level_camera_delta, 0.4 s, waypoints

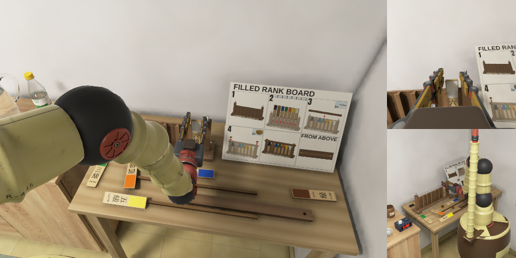R 11 639 659, 15 1 99, 99 1 -15, 44. Base. Camera 1605, 0 72 70, 100 0 0

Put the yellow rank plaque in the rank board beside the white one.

R491488477485508518506 B500500500
